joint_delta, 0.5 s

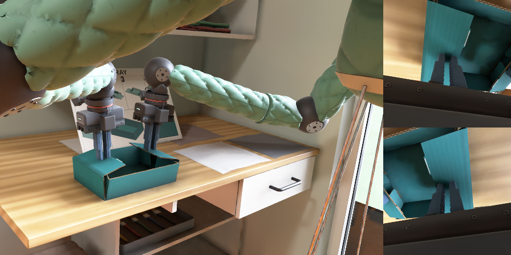R joints 32 12 -53 98 36 -101 64, 666 93 893, 1 9 -100, -11 -99 -9, 10. L joints 44 49 -67 106 62 -81 45, 684 244 892, 0 -9 -100, -12 -99 9, 11. Torso joints 884. Base. Camera -84 812 1221, 62 -74 -25, -75 -65 7

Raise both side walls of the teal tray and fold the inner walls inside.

R493524503514509511495550 L494515506489512513476550
